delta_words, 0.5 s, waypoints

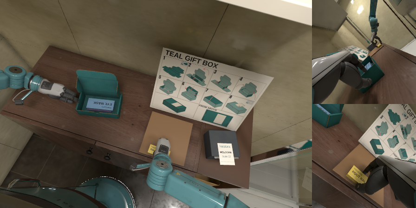R 79 773 146, 0 100 0, 33 0 94, 18, tips 15 24 124, 15 70 125, 7 44 65. L -301 742 353, 52 85 -6, -85 52 12, 13, tips 15 -27 125, 16 -66 126, 7 -43 74. Base. Camera 797, 8 90 43, 100 -8 0

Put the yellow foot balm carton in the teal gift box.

R left 15 up 62 away 26 tipaway 1 ccw 1 close 15t501510498i502490498m500501497 L left 3 down 9 near 1 tipleft 1 close 13t500500500i502512497m500500500
